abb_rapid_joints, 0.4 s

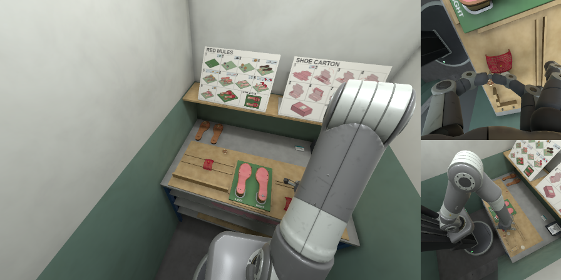R joints 13 32 -21 132 26 24 -37, 389 -208 903, 0 -1 -100, 87 -49 1, 5, tips 0 -17 158, 30 113 165, 0 12 160, -30 113 165. Torso joints 841. Base. Camera 19 168 1710, 67 10 -73, 15 -99 0
MoveAbsJ [13.0,31.9,-20.8,131.9,25.7,23.5,-37.5], vmax, fine, tool0;
g_MoveTo 5.4;
Set_thumb [0.0,-16.8,158.1];
Set_index [30.3,113.4,165.3];
Set_middle [0.0,11.9,160.5];
Set_ring [-30.3,113.4,165.4];
Set_torso [840.9];
Set_base [0.0,0.0,0.0];

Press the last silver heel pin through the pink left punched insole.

MoveAbsJ [-5.7,29.2,-22.1,135.7,26.8,22.8,-21.3], vmax, fine, tool0;
g_MoveTo 0.0;
Set_thumb [0.0,-15.1,156.9];
Set_index [30.3,113.5,165.3];
Set_middle [0.0,9.7,158.9];
Set_ring [-30.3,113.5,165.3];
